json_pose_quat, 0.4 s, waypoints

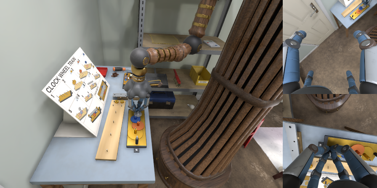R 520 -72 49, 0 0 -100, 82 58 0, 8, tips 0 -14 178, 14 0 179, -1 13 179, -13 0 179. L 427 566 582, 49 -16 -86, -27 -96 2, 195, tips 0 110 179, 110 0 179, 0 -110 179, -110 0 179. Camera 720 447 575, -31 -73 -61, -94 35 6
{"right": {"position": [0.520, -0.072, 0.049], "rotation": [0.001, 0.460, 0.888, 0.000], "gripper": 0.008, "thumb": [0.000, -0.014, 0.178], "index": [0.014, 0.000, 0.179], "middle": [-0.001, 0.013, 0.179], "ring": [-0.013, 0.000, 0.179]}, "left": {"position": [0.427, 0.566, 0.582], "rotation": [0.046, 0.955, -0.131, 0.263], "gripper": 0.195, "thumb": [0.000, 0.110, 0.179], "index": [0.110, 0.000, 0.179], "middle": [0.000, -0.110, 0.179], "ring": [-0.110, 0.000, 0.179]}}

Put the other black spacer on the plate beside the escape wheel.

{"right": {"rotation": [0.001, 0.456, 0.890, 0.000], "gripper": 0.006, "thumb": [0.000, -0.015, 0.178], "index": [0.015, 0.000, 0.179], "middle": [-0.001, 0.014, 0.179], "ring": [-0.015, 0.000, 0.179]}, "left": {"rotation": [0.045, 0.955, -0.131, 0.263]}}
